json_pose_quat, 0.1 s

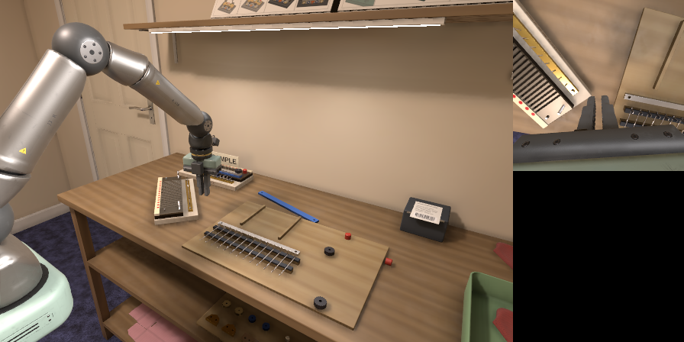R 574 -66 902, 0 0 -100, 31 -95 0, 9. Base. Camera -67 -711 1343, 76 52 -38, 57 -82 0
{"arm": {"position": [0.574, -0.066, 0.902], "rotation": [0.001, -0.987, -0.159, -0.002], "gripper": 0.009}, "base": [0.000, 0.000, 0.000]}

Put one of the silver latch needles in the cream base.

{"arm": {"position": [0.553, -0.116, 0.891], "rotation": [-0.001, -0.997, -0.073, 0.000], "gripper": 0.010}}
